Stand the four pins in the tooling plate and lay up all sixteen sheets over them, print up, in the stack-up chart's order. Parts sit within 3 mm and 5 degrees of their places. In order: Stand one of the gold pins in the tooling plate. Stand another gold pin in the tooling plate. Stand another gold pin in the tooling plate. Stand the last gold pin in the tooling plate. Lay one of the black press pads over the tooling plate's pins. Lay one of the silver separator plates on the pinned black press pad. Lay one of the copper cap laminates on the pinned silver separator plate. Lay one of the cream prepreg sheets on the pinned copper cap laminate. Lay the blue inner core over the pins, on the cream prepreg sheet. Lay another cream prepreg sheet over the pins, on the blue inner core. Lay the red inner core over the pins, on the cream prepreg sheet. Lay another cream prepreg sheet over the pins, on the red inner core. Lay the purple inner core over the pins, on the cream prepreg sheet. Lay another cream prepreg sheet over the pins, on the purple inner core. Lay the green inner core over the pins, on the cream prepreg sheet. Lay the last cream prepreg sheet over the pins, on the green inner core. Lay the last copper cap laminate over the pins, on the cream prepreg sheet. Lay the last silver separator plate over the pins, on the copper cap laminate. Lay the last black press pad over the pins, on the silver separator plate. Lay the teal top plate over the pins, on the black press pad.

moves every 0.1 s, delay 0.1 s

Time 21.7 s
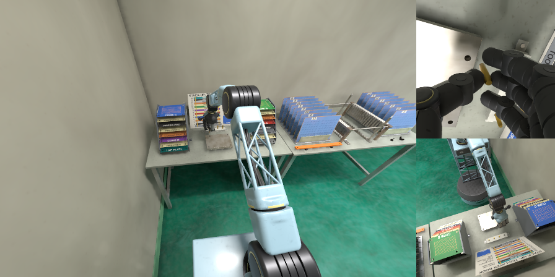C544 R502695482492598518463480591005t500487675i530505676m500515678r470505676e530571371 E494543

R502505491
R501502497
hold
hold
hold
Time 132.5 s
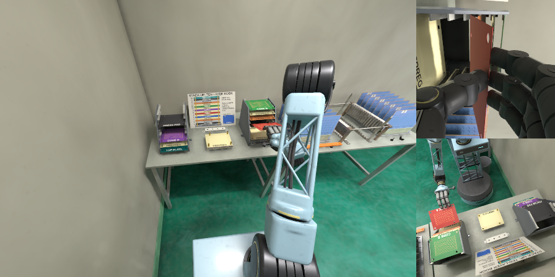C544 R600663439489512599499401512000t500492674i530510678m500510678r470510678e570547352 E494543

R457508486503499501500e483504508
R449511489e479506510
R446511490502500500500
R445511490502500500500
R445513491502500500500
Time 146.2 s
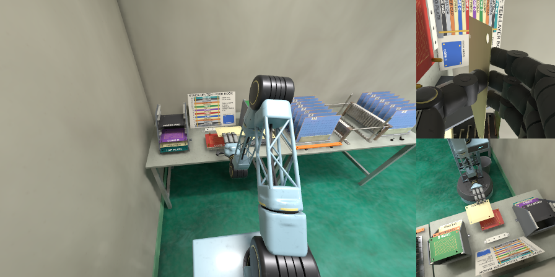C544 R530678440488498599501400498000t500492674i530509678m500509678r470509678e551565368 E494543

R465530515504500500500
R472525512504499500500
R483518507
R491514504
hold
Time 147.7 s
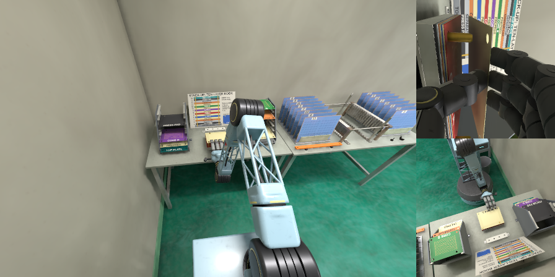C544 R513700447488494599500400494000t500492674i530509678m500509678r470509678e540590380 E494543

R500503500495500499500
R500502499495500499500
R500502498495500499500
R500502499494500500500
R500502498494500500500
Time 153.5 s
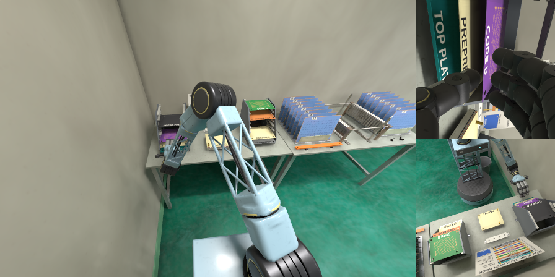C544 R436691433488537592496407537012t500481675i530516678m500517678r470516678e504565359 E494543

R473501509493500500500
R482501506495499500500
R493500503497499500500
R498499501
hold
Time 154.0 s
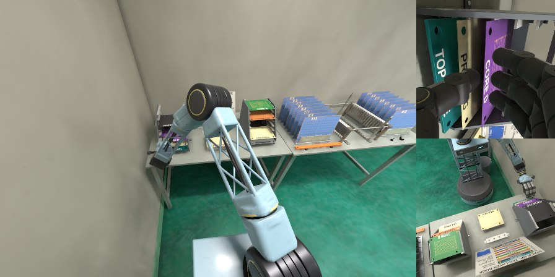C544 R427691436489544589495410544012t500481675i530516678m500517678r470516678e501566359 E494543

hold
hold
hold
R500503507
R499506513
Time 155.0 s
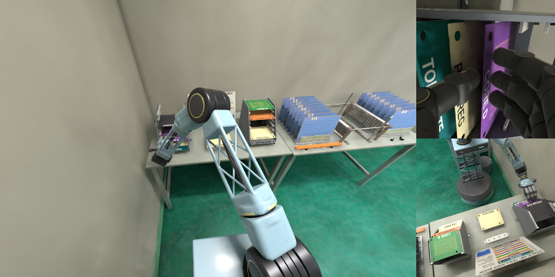C544 R427695445489544589495410544012t500481675i530516678m500517678r470516678e501571361 E494543

R500501504
R500501502t500504500i500496500m500495500r500495500
Rt500504500i500496500m500495500r500495500
Rt500504500i500496500m500495500r500499500
Rt500499500i500496500m500501500r500501500
Rt500501500i500499500m500499499r500498499
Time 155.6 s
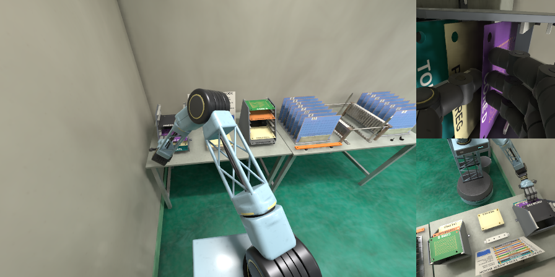C544 R427696446489544589495410544002t500486676i530511678m500511679r470512678e501572362 E494543

Rt500511495i500495498m500493497r500492497
R500500499t500523489i500489495m500486495r500486495
R501497491503500500500t500529483i500484492m500483492r500483492
R502493481506500501500t500528484e497498497
R503487470511500501500m500484493r500484493e493497494
R505482464515500502500i500486494r500484493
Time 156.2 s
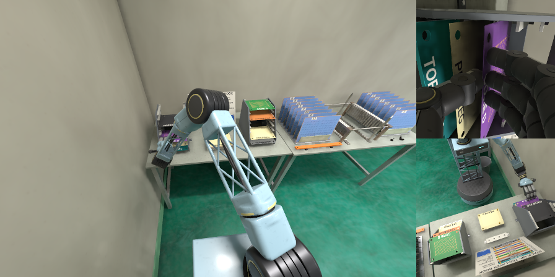C544 R427693441488539591496408538000t500489674i530509677m500509677r470509677e500571362 E494543

R505476458516500502500
R505473454516501502500
R506475450513501502500
R506481448509501501500t500523487m500484493r500484493
R508487453506501501500
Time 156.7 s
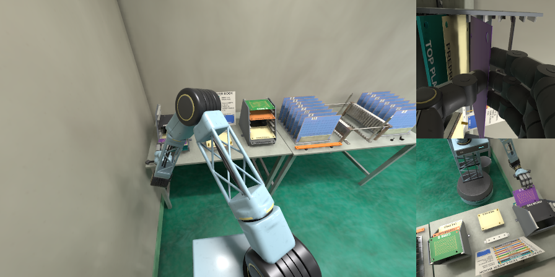C544 R430681418487515598499401515000t500491673i530509677m500509678r470508677e493568355 E494543

R512492461i500484493e492497493
R521497475502501500500e501498500
R534500489502501500500
R546503500502501500500
R553505506502500500500
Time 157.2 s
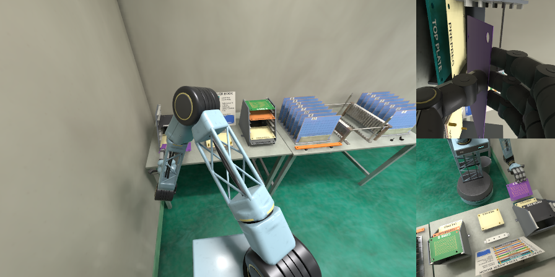C544 R442679404487511599500401511000t500491673i530509678m500508678r470508678e491565352 E494543

R556506508503500500500
R557506508
R556507509502501500500
R556507512503501500500e525508517
R554508518503501500500
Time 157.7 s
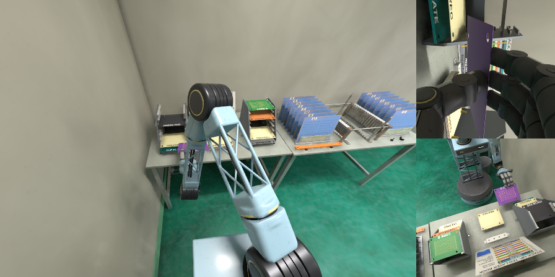C544 R470682408487507599500400507000t500491673i530509678m500508678r470508678e502565358 E494543

R551508524504500500500
R546508530505500500500t500522489i500484492m500483492
R543510536505500501500
R539511540505501501500
R536510543505501500500
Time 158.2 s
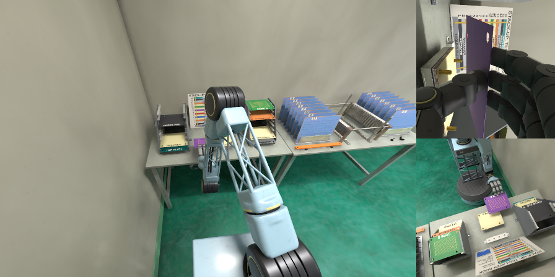C544 R495687424487500599501400500000t500491673i530509678m500508678r470508678e514571367 E494543

R534510543505500500500
R532510542505500501500
R528509536504500501500
R521508528503500500500
R512508517502500500500
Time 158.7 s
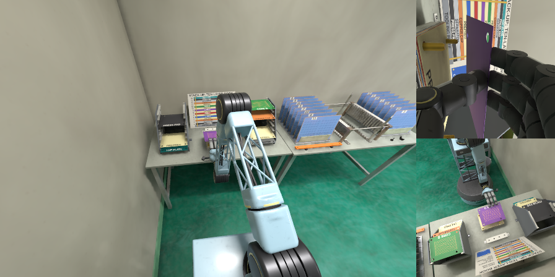C544 R512692446488491599501400491000t500491674i530509678m500508678r470508678e525582375 E494543

R506509508501500500500
R502506503
Ri500483492
hold
hold
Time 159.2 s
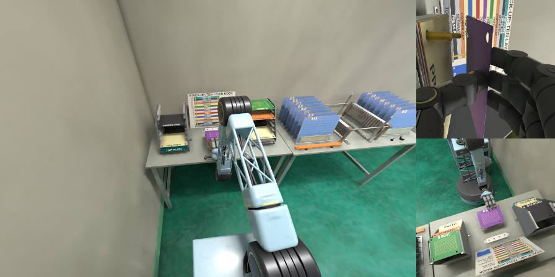C544 R514695448487490599501401490000t500491674i530509678m500508678r470508678e526586377 E494543

R500505500500500499500
R500509500500500498500
R500510500499500498500
R500507500498500499500
R500505499496501500500
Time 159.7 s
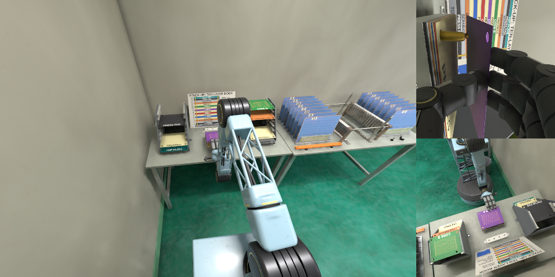C544 R514698448487491599499400491000t500491674i530509678m500508678r470508678e525588378 E494543

R500505499494501500500
R500503499493500499500
R500503500492500499500
R500503500492500499500
R500502499492500499500
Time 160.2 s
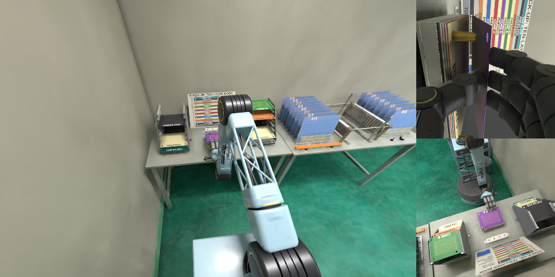C544 R513701448488504599498400503000t500491674i530508678m500508678r470508678e526582376 E494543

R501503498492500499500
R500502499492500499500
R500503499491500498500
R500502499491500498500
R500501498493500499500
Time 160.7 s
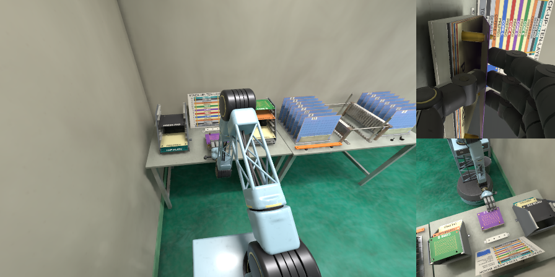C544 R513702448488516598496401516000t500490674i530508678m500508678r470508678e527576373 E494543

R501502498494500500500
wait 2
R500500499t500523488i500483491
hold
Rt500517492i500487494m500487494r500488495
Rt500506497i500496498m500496498r500496498
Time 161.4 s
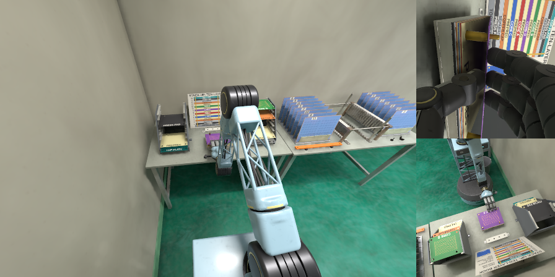C544 R514703448488522597496403522000t500489675i530508677m500508678r470508678e528572371 E494543

R500499499t500499500i500501500m500501500r500501500
hold
R500498499i500501500m500501500r500501500
Rt500499500
R500498499t500497500i500503500m500503500r500503500
R500499496499500500500t500494500i500505500m500506500r500506500
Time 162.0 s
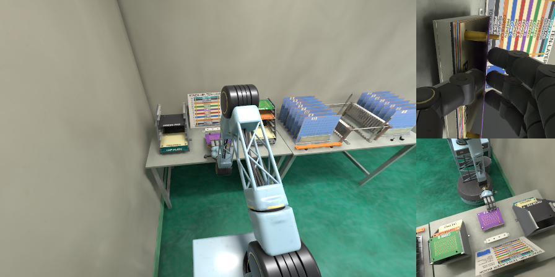C544 R514702447488523597496403522000t500487675i530511678m500510678r470510678e528571370 E494543

R501499494498500500500t500493500i500505500
R501499491497500501500t500493500i500504500
R502499489t500493501r500502500
R502498486
R501496482499500500500t500499501
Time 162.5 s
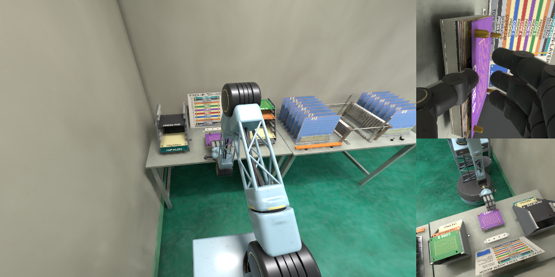C544 R514702443488526596497403526015t500478675i530516678m500516678r470516678e528569369 E494543

R494493480t500503500
R485492480501500500500t500504500
R471494486
R459496490
R450497493501500500500
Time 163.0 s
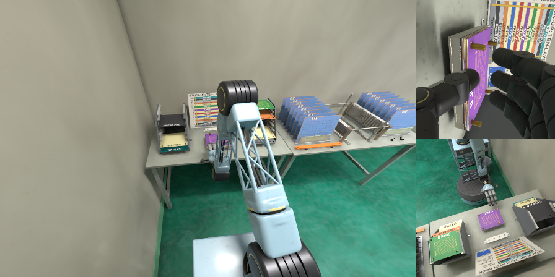C544 R506699434488526596497403525012t500481676i530516678m500516678r470516678e524566366 E494543

R446497493t500501500i500499500m500499500r500499500
R446498494t500502500
R446497494499500500500t500506498i500497499m500496499r500496499
R446497494498500500500t500501500i500499500m500499500r500499500e476499490
R447497494498500500500e478498490
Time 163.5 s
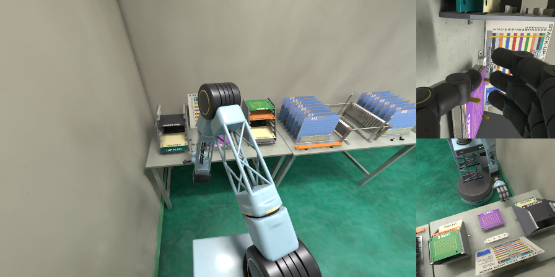C544 R479698431488526596497403525007t500484675i530515678m500514678r470514678e509566362 E494543

R447498494497500500500e477499489
R446497494497500500500e477498488
R446497494496500500500
R449498496494500499500
R451499500492500499500
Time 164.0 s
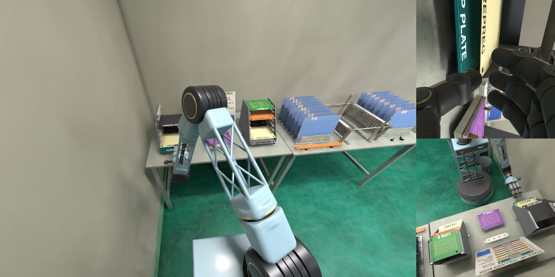C544 R448697427488532594496405532008t500483675i530515678m500514678r470514678e495565355 E494543

R455499504489500499500
R463500507488500499500
R471500509488499498500
R480501507490499499500
R487500505493499500500
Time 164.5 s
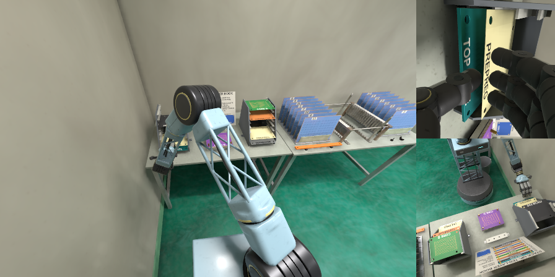C544 R430698430489549586494413549008t500483675i530515678m500514678r470514678e492563351 E494543

hold
R499499501
hold
hold
R499504506
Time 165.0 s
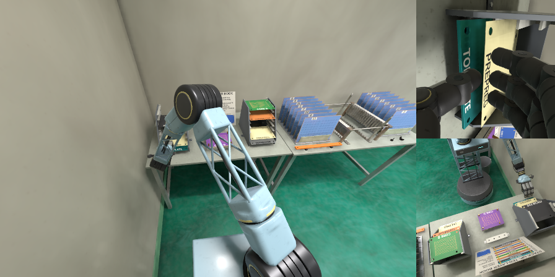C544 R428698431489552585494414551008t500483675i530515678m500514678r470514678e493562351 E494543

R498507513
R498510518
R498510518
R498508515500500500500
R498505511t500501500i500499500m500498500r500498500
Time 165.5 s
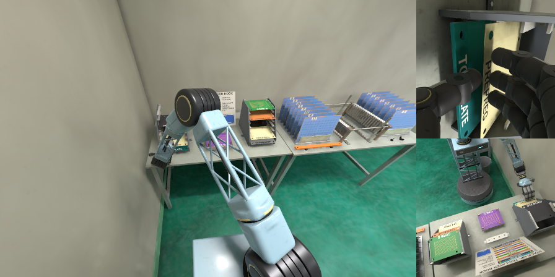C544 R427702439489552585494415552008t500483675i530515678m500514678r470514678e492568355 E494543

R499502506t500504500i500496500m500495500r500495500
R500502503e503503503
Rt500504500i500495500m500495500r500495500e503502503
Rt500499500i500495500m500499500r500499500
Rt500505498i500498499m500496498r500497498
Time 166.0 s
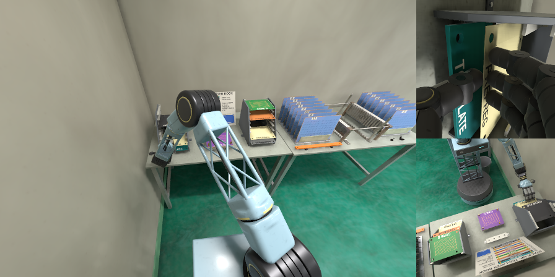C544 R427703441489552585494415552003t500485676i530511678m500511679r470511679e492569356 E494543

Rt500516493i500493497m500491496r500491496
R501500499t500527486i500488494m500485493r500485493
R501498492502500500500t500529484i500486493m500484493r500484493
R502495483506500501500i500485493m500483493r500483493
R503492477511500501500
R503488474514500502500
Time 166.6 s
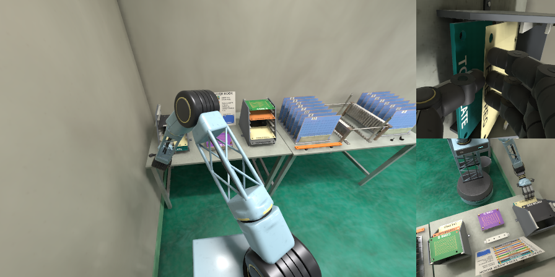C544 R428700435488544589495410544000t500489675i530509677m500509678r470509678e490569354 E494543

R503485472516501502500m500484493
R503483469518501502500
R504479462517500502500
R505477455515500502500t500524487
R506479450511501502500
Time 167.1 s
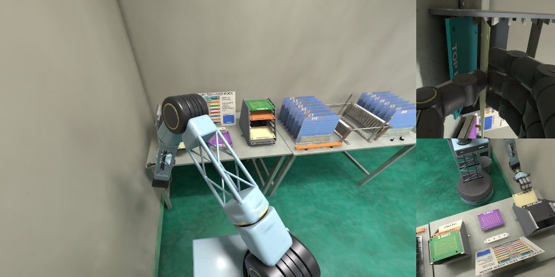C544 R430692420487520597498402520000t500491673i530509677m500509678r470509678e482570350 E494543

R507486450507501501500
R510490458t500522488i500485493m500483492r500484492e492496489
R516493469502501500500
R528496486502501500500
R538498499
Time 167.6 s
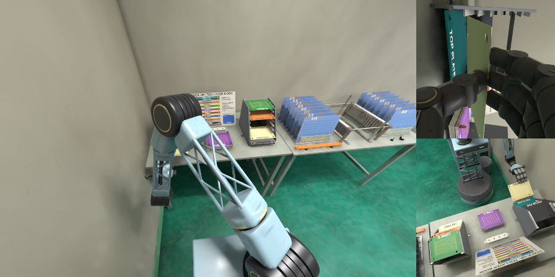C544 R435686399487512598499401512000t500492673i530509677m500509678r470509678e477567343 E494543

R548499508503501500500
R553499511
R555499512502500500500
R556499513502500500500
R555500515502500500500
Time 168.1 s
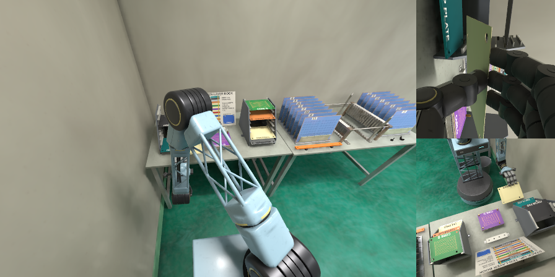C544 R461685404487509599499400509000t500492673i530509677m500509678r470509678e485565348 E494543

R553501518503501500500
R551502523504501500500
R549504527504500500500
R545506533504500501500e525514523
R541506538505500501500e525516523
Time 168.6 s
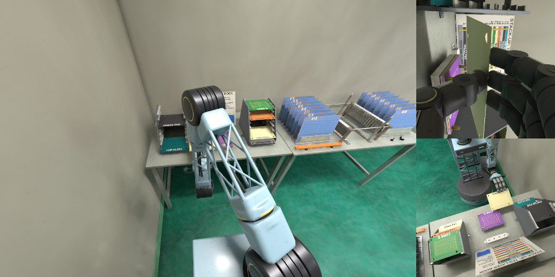C544 R490686418487503599500400503000t500492673i530509677m500509678r470509678e499569360 E494543

R537508542505501500500t500521489
R534509543505500500500
R532509542505500501500
R531509541505500501500
R526508535504500500500
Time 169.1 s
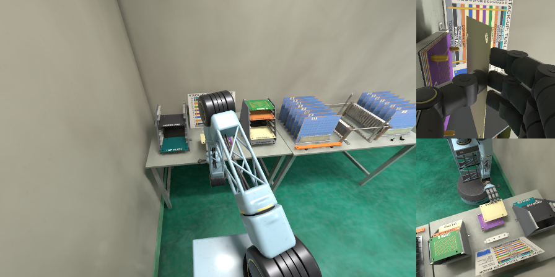C544 R507691440488493599501400493000t500491673i530509677m500509678r470509678e509579370 E494543

R520508527503500500500
R512508517
R506509508501500500500
R502505502
hold
